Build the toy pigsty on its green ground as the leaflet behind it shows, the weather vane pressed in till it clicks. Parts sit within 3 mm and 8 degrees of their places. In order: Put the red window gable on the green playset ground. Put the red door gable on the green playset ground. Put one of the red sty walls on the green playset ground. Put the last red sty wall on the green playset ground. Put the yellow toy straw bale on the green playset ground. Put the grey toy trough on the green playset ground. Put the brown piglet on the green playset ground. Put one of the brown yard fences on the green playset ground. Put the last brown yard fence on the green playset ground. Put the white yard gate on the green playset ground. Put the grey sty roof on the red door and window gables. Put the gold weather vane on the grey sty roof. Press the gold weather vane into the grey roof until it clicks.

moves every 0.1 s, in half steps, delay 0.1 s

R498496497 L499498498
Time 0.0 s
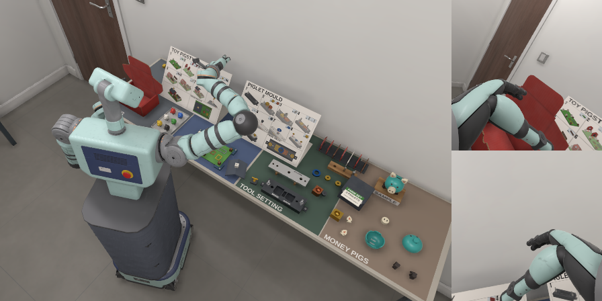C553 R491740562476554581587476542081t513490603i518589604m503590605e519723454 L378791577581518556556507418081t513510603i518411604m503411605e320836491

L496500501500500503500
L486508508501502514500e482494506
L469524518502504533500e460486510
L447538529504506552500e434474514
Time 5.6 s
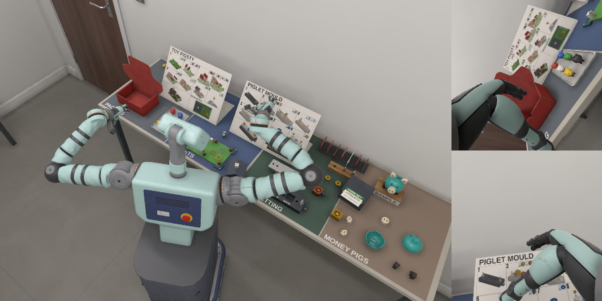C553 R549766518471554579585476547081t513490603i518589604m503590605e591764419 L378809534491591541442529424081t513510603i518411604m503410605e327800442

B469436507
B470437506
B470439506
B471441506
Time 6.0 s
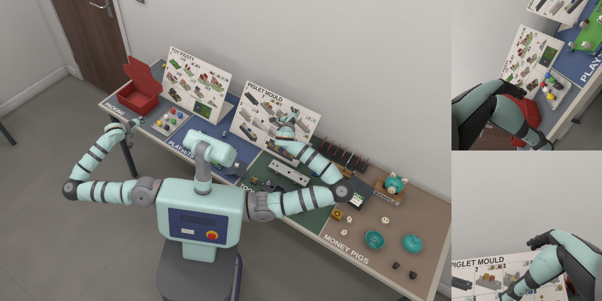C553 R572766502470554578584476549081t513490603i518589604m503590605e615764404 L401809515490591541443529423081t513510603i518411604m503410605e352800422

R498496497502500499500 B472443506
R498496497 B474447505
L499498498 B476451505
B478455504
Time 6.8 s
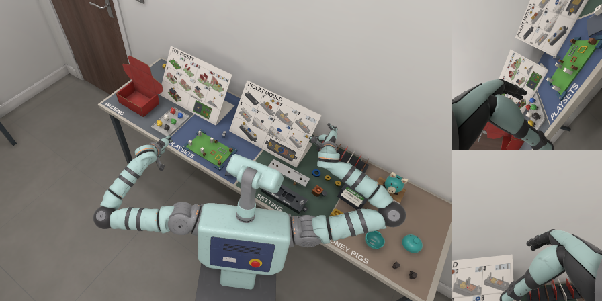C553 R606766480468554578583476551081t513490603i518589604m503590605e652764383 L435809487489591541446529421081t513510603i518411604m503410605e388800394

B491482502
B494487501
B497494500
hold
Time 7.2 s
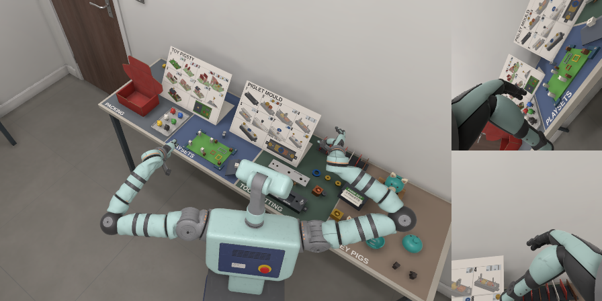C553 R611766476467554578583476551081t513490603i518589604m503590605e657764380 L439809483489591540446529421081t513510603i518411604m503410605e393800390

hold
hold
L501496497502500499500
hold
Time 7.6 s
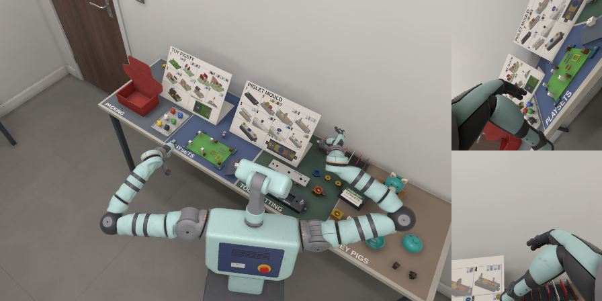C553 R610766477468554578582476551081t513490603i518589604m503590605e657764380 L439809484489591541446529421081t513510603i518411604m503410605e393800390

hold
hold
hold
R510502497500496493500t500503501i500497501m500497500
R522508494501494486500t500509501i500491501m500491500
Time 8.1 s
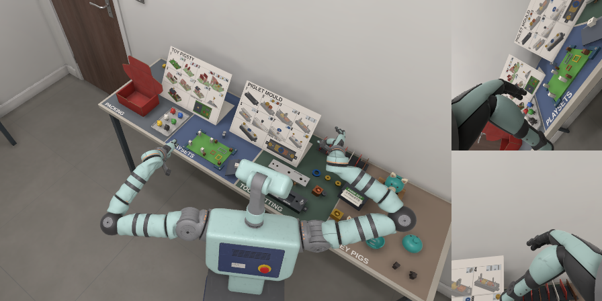C553 R611766477468554578582475551081t513490603i518589604m503590605e658766380 L439809484489591541446529421081t513510603i518411604m503410605e393800390

R535516496501490478500t500512501i500489501m500488500
R544520495500486472500t500512500i500488500m500488500
R547524497499484468500t500511500i500490500m500488500
R546526498500482465500t500511500i500489500m500488500
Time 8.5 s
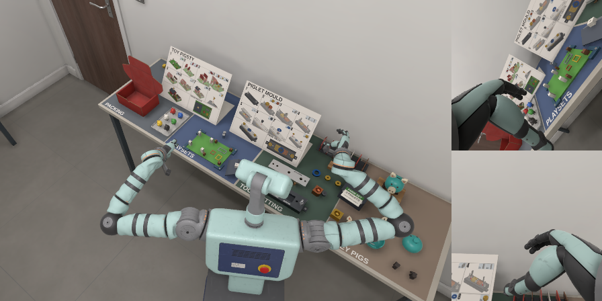C553 R619771476471559575571461558060t513503605i518575606m503576605e663785379 L439809484489591541446529421081t513510603i518411604m503410605e393800390

R545528501498482466500t500513500i500489500m500488500
R543530502499482468500t500512500i500489500m500488500
R543530505499480468500t500510500i500488500m500488500
R542530508498480469500t500510500i500489500m500489500
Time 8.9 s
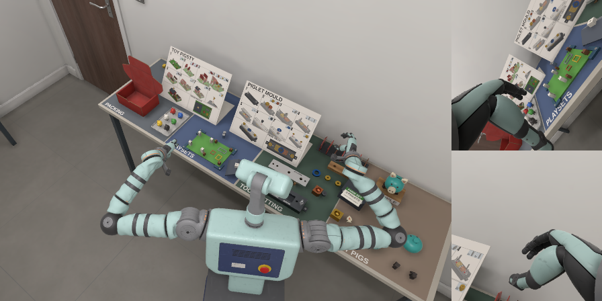C553 R629778477477566571551446567033t513517605i518562606m503561605e663802377 L439809484489591541446529421081t513510603i518411604m503410605e393800390

R541532510498480469500t500508500i500493500m500495500
R539532511497480467500t500504500i500496500m500496500
R538532512495480468500t500500499i500497499m500499499
R534534514496478470500t501506498i500495498m500496499
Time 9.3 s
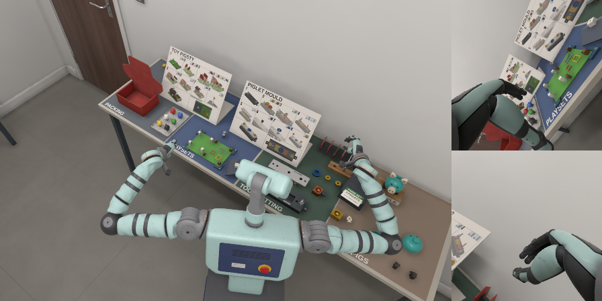C553 R638785480483572567525438574016t513524605i518553606m504553605e662807374 L439809484489591541446529421081t513510603i518411604m503410605e393800390

R534534517496478470500t500502500i500500499m500499500
R534534517496478470500i500501500
R532534518494478471500i500502501
R531536521494476471500
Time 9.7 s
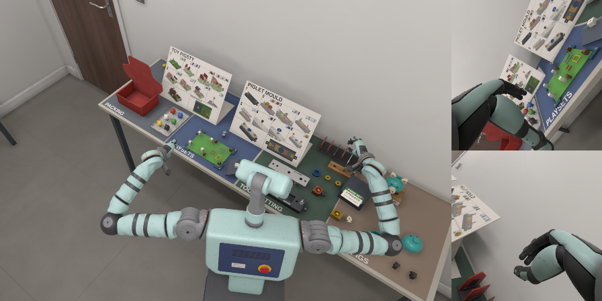C553 R645794484488578562498438578013t513527604i518552605m503552605e662806374 L439809484489591541446529421081t513510603i518411604m503410605e393800390

R531536521493476469500
R531534521493476472500
R529534522493476472500
R526536524493476472500
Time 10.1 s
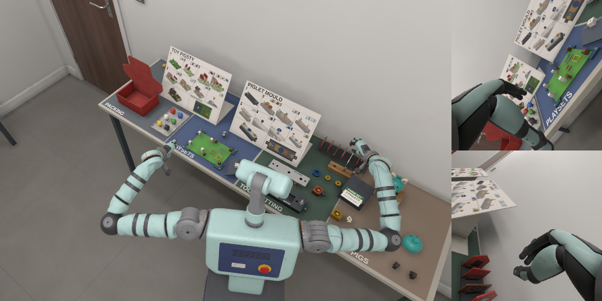C553 R652803489494583556471445578013t513526605i518552605m503552605e662807381 L439809484489591541446529421081t513510603i518411604m503410605e393800390

R523536526491476473500
R521536527491474473500
R517536532491474473500
R512534535490474476500
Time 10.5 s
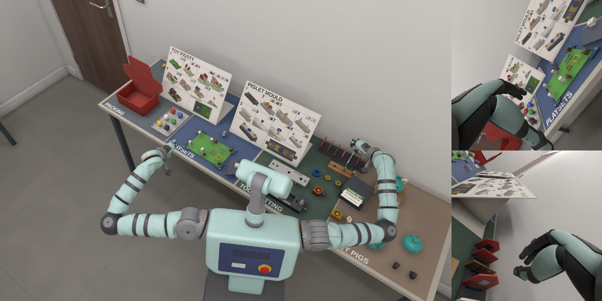C553 R658812496501586550446458573013t513526605i518552605m503552605e660808392 L439809484489591541446529421081t513510603i518411604m503410605e393800390

R504532537490476476500
R496530540490476476500
R493530539488474477500
R491530536488476477500
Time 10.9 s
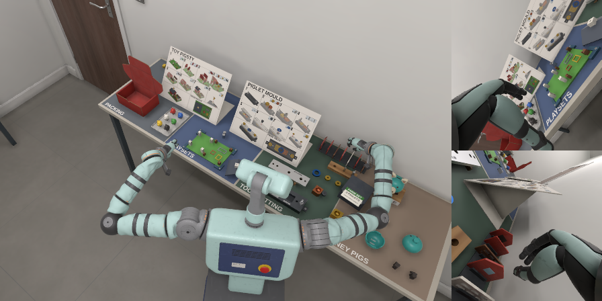C553 R658820505508589544426475563013t513526605i518552605m503552605e656808408 L439809484489591541446529421081t513510603i518411604m503410605e393800390

R492528526491480482500
R495524515493486488500
R499516505496494493500
R499508498
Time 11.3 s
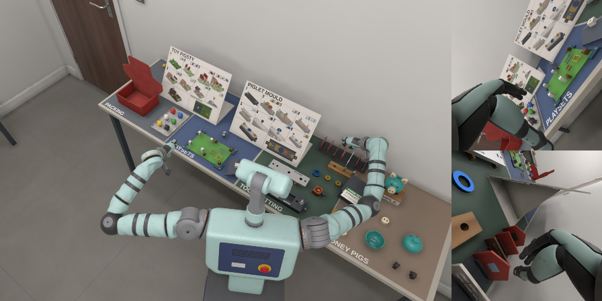C553 R657827510513591540416488553013t513526605i518552605m503552605e652807416 L439809484489591541446529421081t513510603i518411604m503410605e393800389

R500502496
hold
hold
R499498498
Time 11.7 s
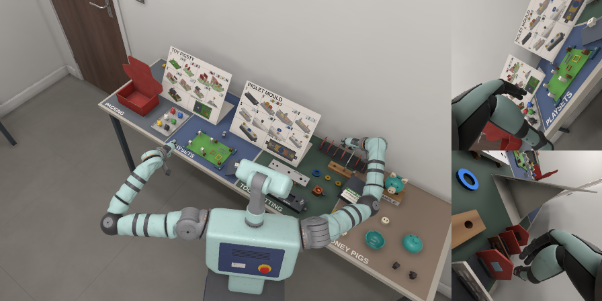C553 R657828510513591540416489553013t513526605i518552605m503552605e652808415 L439809484489591541446529421081t513510603i518411604m503410605e393800389

hold
hold
R500494496
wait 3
R499508498
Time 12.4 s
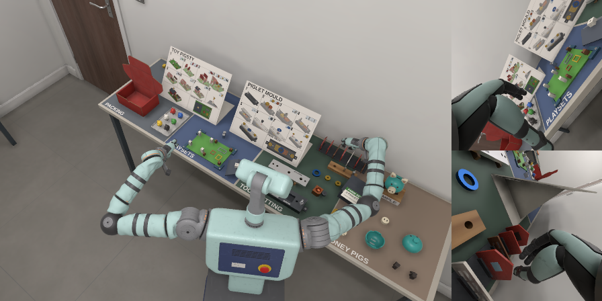C553 R657827510513591540416489553013t513526605i518552605m503552605e652808415 L439809484489591541446529421081t513510603i518411604m503410605e393800389

R499520498
R499528498
R499528498t500503500i500497500m500497500
R499524498t500506500i500495500m500495500
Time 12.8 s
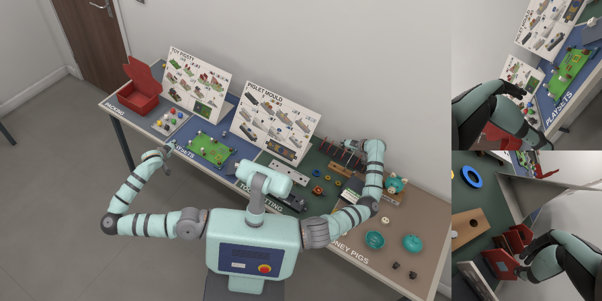C553 R657833510513591540416489553013t513526605i518552605m503552605e652811415 L439809484489591541446529421081t513510603i518411604m503410605e393800389

R499518498i500495500m500495500
R499508498t500505500i500495500m500495500
Rt500505500i500495500m500495500
Rt500501500i500495500m500497500
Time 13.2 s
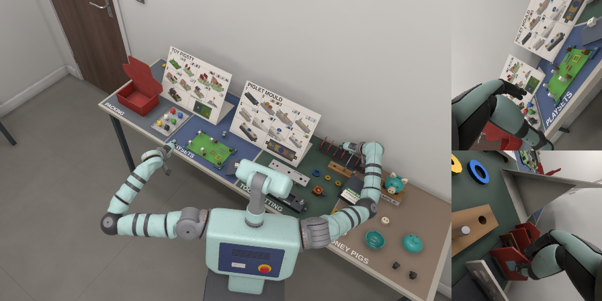C553 R657836510513591540416489553002t513532605i518547606m503546606e651812414 L439809484489591541446529421081t513510603i518411604m503410605e393800389

Rt500506498i500497499m500499499
R501498497t501511496i499495497m500498498
Rt502516494i499493496m500497498
R499494498t502514494m500496497
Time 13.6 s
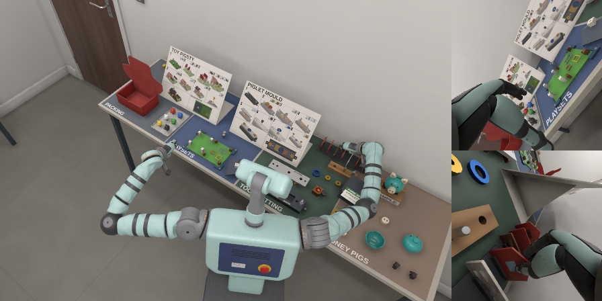C553 R657836510513591540416489553000t513533605i518545605m503546605e651812414 L439809484489591541446529421081t513510603i518411604m503410605e393800389

R498476497i499491496m500494497
R494456494t501513495
R477438486m501494498
R459430474
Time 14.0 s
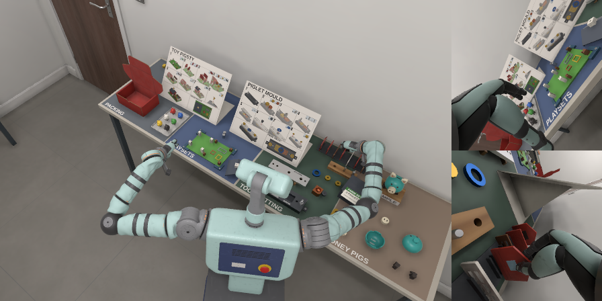C553 R656830509514591540416489553000t513534604i517545605m503545605e653809413 L439809484489591541446529421081t513510603i518411604m503410605e393800389

R439442460500502500500
R424460450500504500500
R414476446
R412486446499502503500
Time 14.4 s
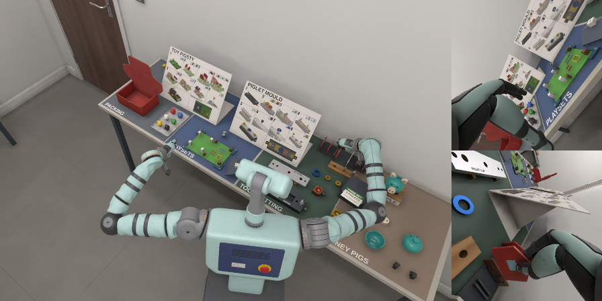C553 R642820500516590540417490555000t513533604i516545605m504545605e658805402 L439809484489591541446529421081t513510603i518411604m503410605e393800389

R412490446499502503500
R412490446499502503500
R412490446499502503500e507486477
R413492445498502501500e506486483
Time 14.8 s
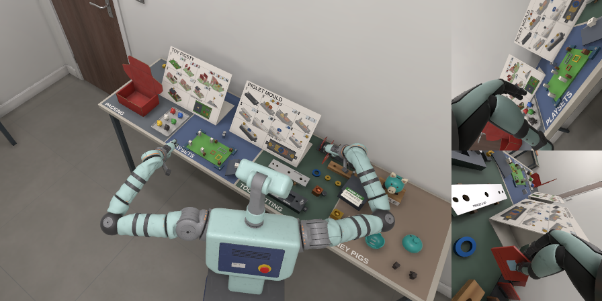C553 R623818489516591539419489557000t513533604i516545605m504545605e661801395 L439809484489591541446529421081t513510603i518411604m503410605e393800390

R417494447498502501500e504486491
R425496452
R443506464499502503500
R466514478
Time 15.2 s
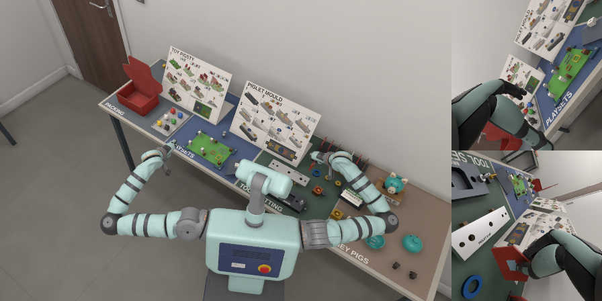C553 R606817478516591539420490558000t513533604i516545605m504545605e662798393 L439809484489591541446529421081t513510603i518411604m503410605e393800390

R487510489
R497502495
hold
hold
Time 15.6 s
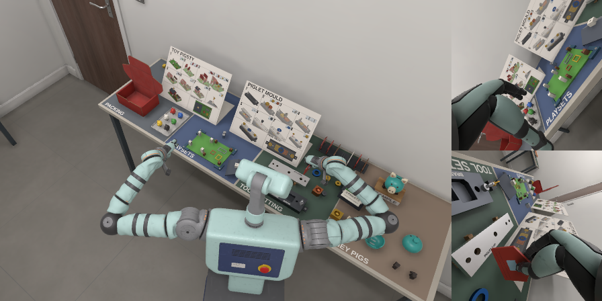C553 R603819476516591538420489559000t513533604i516545605m504545605e661799393 L439809484489591541446529421081t513510603i518411604m503410605e393800390

B501501501
B505508511
B512521528
B519533544
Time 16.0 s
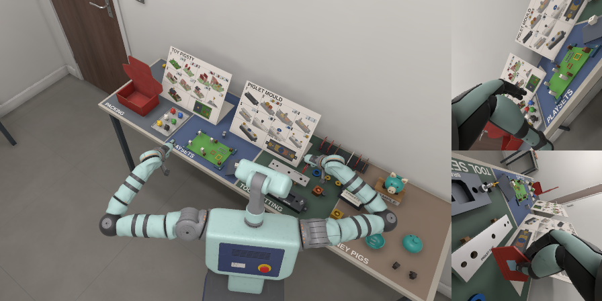C553 R596819481513591539418488556000t513533604i516545605m504545605e656799401 L432808482487590541449529419081t513510603i518411604m503410605e388800387

B522540552
B522539551
R499494494502500499500 B517531540
B509517523
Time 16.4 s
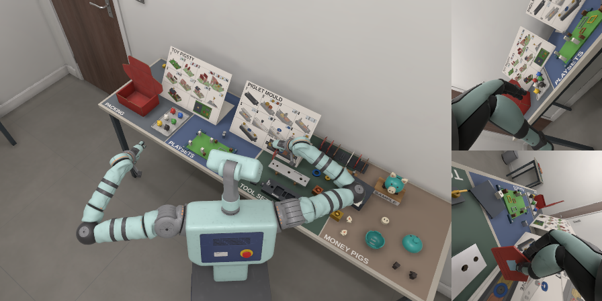C553 R559819502509591541410490543000t513533604i516545605m504545605e633799430 L396810479483591538462529412081t513510603i518411604m503410605e370800377

hold
hold
hold
hold
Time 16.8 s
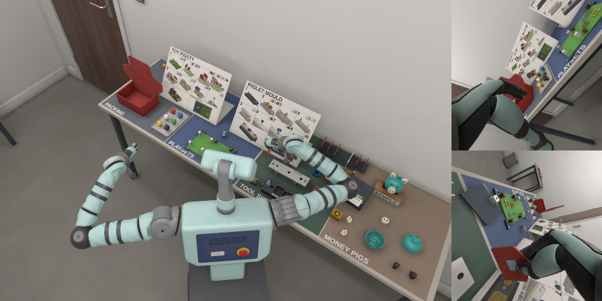C553 R559819501508591541410489542000t513533604i516545605m504545605e632799432 L397808477481590538462529412081t513510603i518411604m503410605e369800376

hold
hold
hold
hold
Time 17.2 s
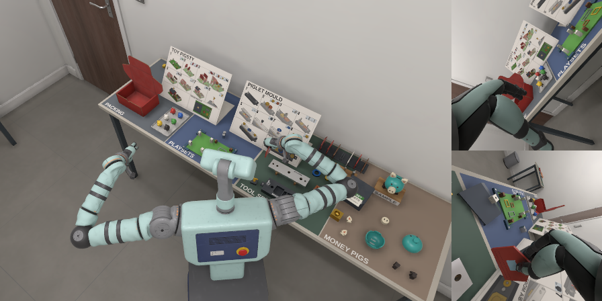C553 R557819502508591541410489542000t513533604i516545605m504545605e631799432 L395809477482591538463529412081t513510603i518411604m503410605e369800376

hold
R497498499
R479498505
R458498513500502500500
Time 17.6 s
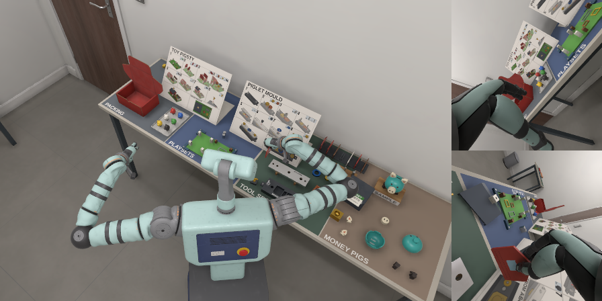C553 R556819502508591541410489542000t513533604i516545605m504545605e630800434 L395809477482591538463529412081t513510603i518411604m503410605e369800376

R436498523
R417498529500504500500t500514495i501491497
R405498532
R399498532503504501500e416532591
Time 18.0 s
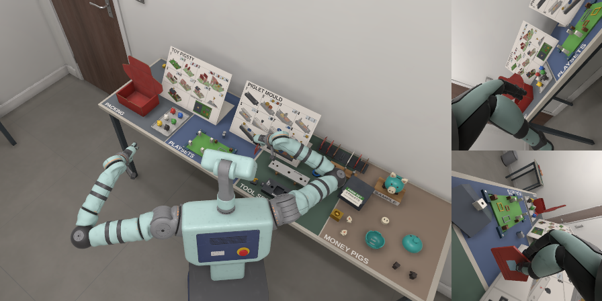C553 R539820509510591540411490544000t513533604i518545605m504545605e619804452 L395809478481591538463529412081t513510603i518411604m503410605e369800376

R399498532503504501500e409528583
R401498533501504502500i498493497e405520574
R401498533500504500500
R401498533
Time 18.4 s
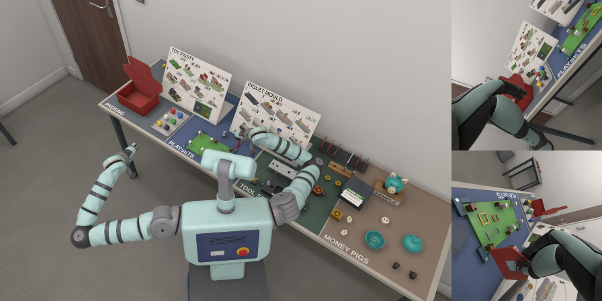C553 R516820516511591540412490547000t513533604i518545605m504545605e598808468 L395809477481591538463529412081t513510603i518411604m503410605e369800376

R401498533503504501500
R401500533i500491496
R402500535501504502500
R404500534501504502500
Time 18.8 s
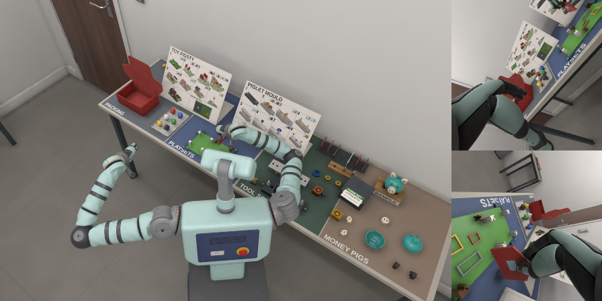C553 R494821523513591540414490550000t512533604i518545605m504545605e576807477 L395809477482591538463529412081t513510603i518411604m503410605e369800376

R403498532501504502500
R403498532503504501500i499492497
R404500534503504501500
R411504531
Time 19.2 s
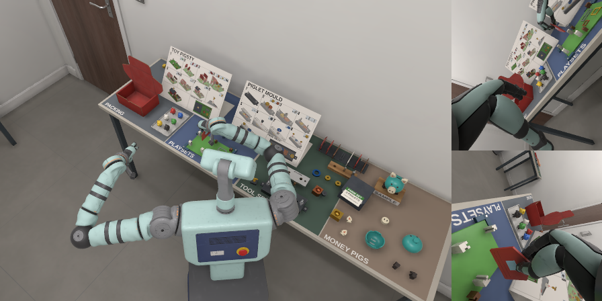C553 R472821531514591540415490552000t512533604i518545605m504545605e553804479 L395809477482591538463529412081t513510603i518411604m503410605e369800376

R435516521501502504500
R462524512
R485520505
R499512503
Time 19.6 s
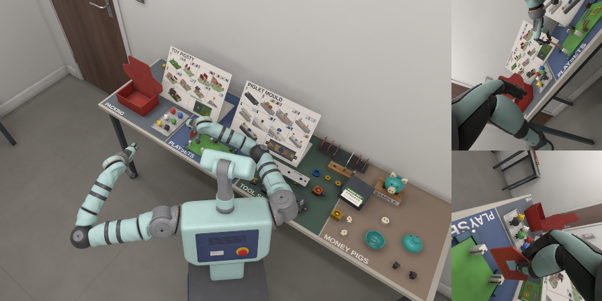C553 R462825534514591540416489553000t512533604i518545605m504545605e542803477 L395809477482591538463529412081t513510603i518411604m503410605e369800376

R502504499
hold
hold
hold
hold
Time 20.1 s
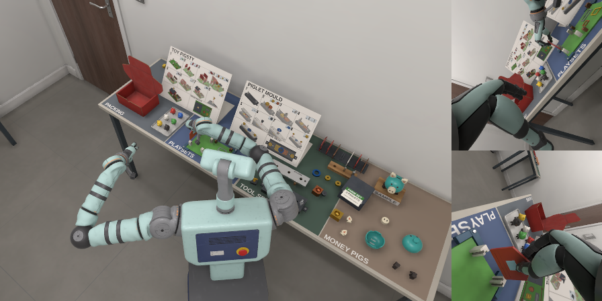C553 R462826535513591540416489553000t512533604i518545605m504545605e542804477 L395809477482591538463529412081t513510603i518411604m503410605e369800376

hold
Rt502514495
R506496498
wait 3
R502500495501498496500
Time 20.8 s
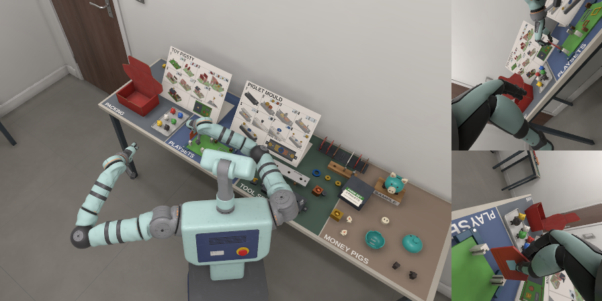C553 R462826535513591540416489553000t513534605i518545605m504545605e543804477 L395809477482591538463529412081t513510603i518411604m503410605e369800376

R502504495501496491500
R501502496502496493500
R501500497
R503500497
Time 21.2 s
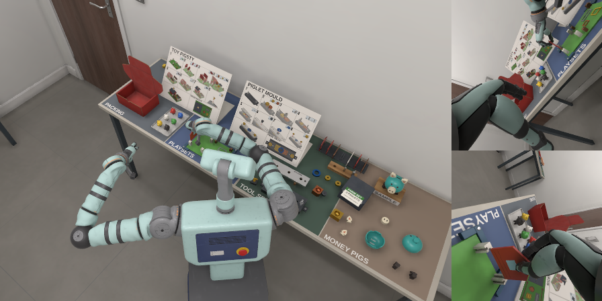C553 R462828534516590541414492551000t513534605i518545605m504545605e542804477 L395809477482591538463529412081t513510603i518411604m503410605e369800376

R503500497
R504500499
R504502499
R501502497
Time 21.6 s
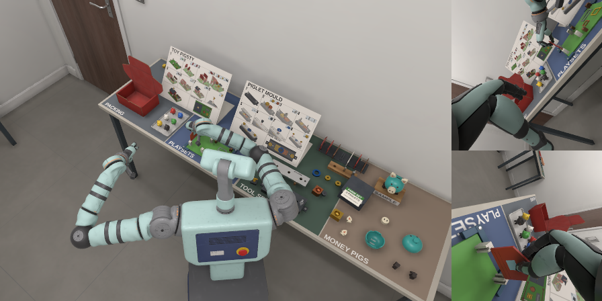C553 R462828534516590541414492551000t513534605i518545605m504545605e542804477 L395809477482591538463529412081t513510603i518411604m503410605e369800376

R501502497
hold
hold
hold
R503508497
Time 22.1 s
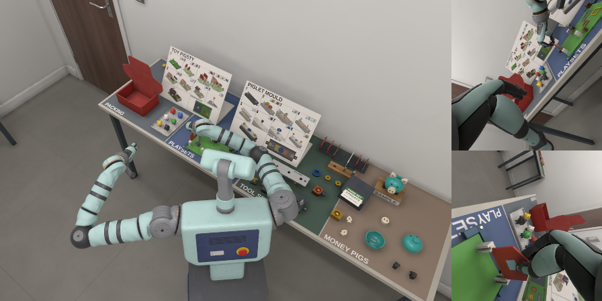C553 R462829534516590541414492551000t513534605i518545605m504545605e542805477 L395809477482591538463529412081t513510603i518411604m503410605e369800376

R503522497
R501526497
R502520499t501510497i499494498m500496498
R503510497t500503499i500498499m500498499
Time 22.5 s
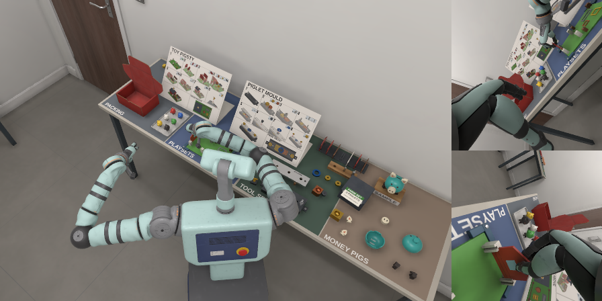C553 R462834534516590541414492551000t513533605i518545605m504545605e542808476 L395809477482591538463529412081t513510603i518411604m503410605e369800376

R503502497t500499500i500501500m500501500
Rt500499500i500501500
Rt500499500i500502500m500502500
Rt500498500i500502500m500503500
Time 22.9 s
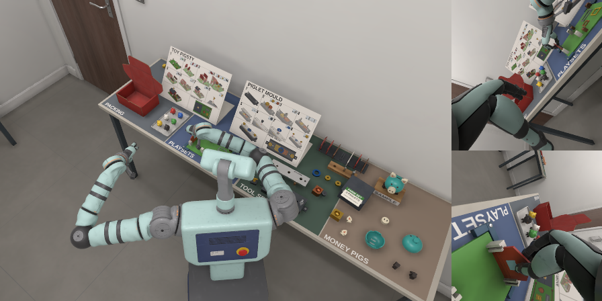C553 R462835534516590541414492551003t513531605i518547606m504547606e542808476 L395809477482591538463529412081t513510603i518411604m503410605e369800376

Rt500494500i500506500m500506500
Ri500505500
Rt500497500
hold
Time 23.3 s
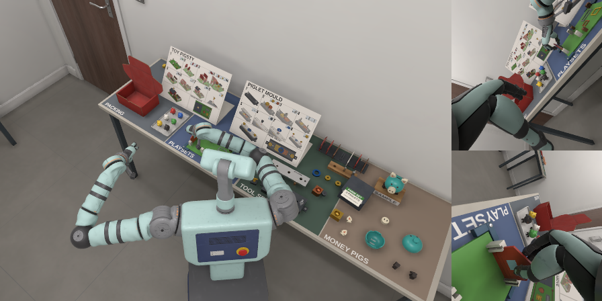C553 R462835534516590541414492551013t513526605i518552605m504552606e542808476 L395809477482591538463529412081t513510603i518411604m503410605e369800376

hold
hold
R501474497
R504450494
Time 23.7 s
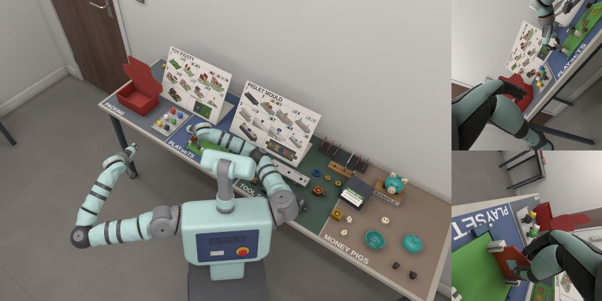C553 R462833534516590541414492551014t513526605i518553606m504553606e542807476 L395809477482591538463529412081t513510603i518411604m503410605e369800376

R515438478
R530436460
R555452445
R578474434
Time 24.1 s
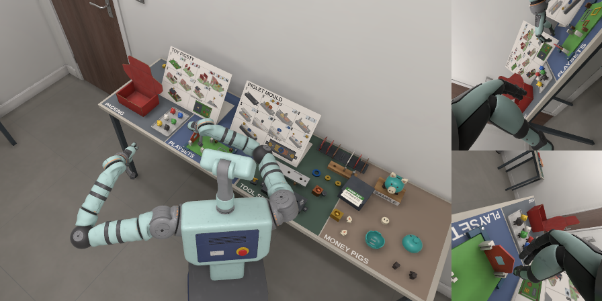C553 R469822527516590541414492551014t513526605i518553606m504553606e550805478 L395809477482591538463529412081t513510603i518411604m503410605e369800376

R591488434498502501500
R597494438498502501500
R600498446
R604498452
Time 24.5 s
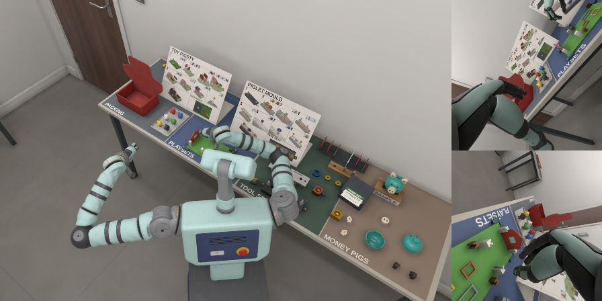C553 R489820514515590542415491551014t513526605i518553606m504553606e571809477 L395809477482591538463529412081t513510603i518411604m503410605e369800376

R607498460
R609498466
R611498471498502501500
R612498475
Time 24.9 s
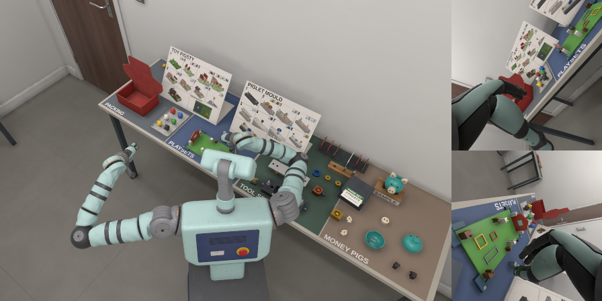C553 R512820507515590541415490552014t513526605i518553606m504553606e594810470 L395809477482591538463529412081t513510603i518411604m503410605e369800376

R613498477
R613496479
R613498479
R613498479
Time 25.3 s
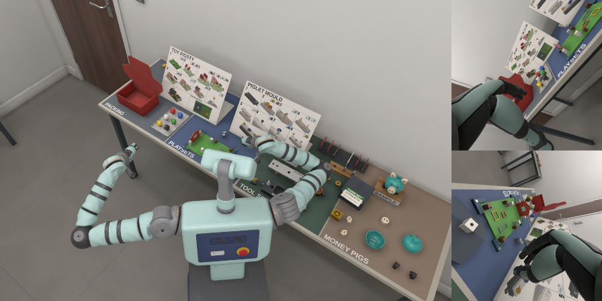C553 R537820503515590541415490552014t513526605i518553606m504553606e617806453 L395809477482591538463529412081t513510603i518411604m503410605e369800376

R613498477498500501500e580470391
R611498478e568468387
R612498479e555466385
R612496479e538486393
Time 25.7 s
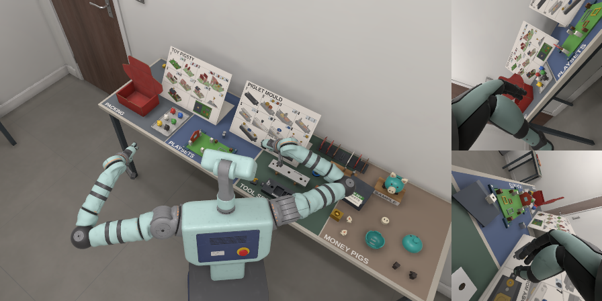C553 R561820499514590541415490552014t513526605i518553606m504553606e633799429 L395809477482591538463529412081t513510603i518411604m503410605e369800376

R610496482500502500500e524520407
R612498486e511544424
R614498487e504548435
R617498488e500544445
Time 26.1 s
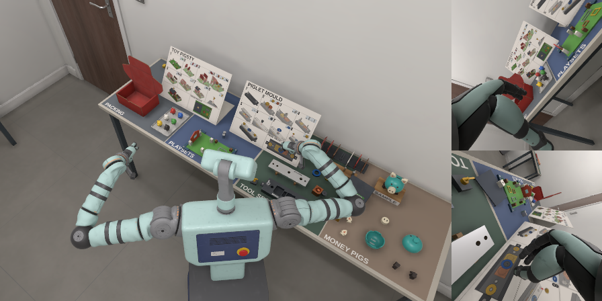C553 R585820496513590541415489552014t513526605i518553606m504553606e636807411 L395809477482591538463529412081t513510603i518411604m503410605e369800376

R616496491
R613496496
R613498502500502500500
R613498509
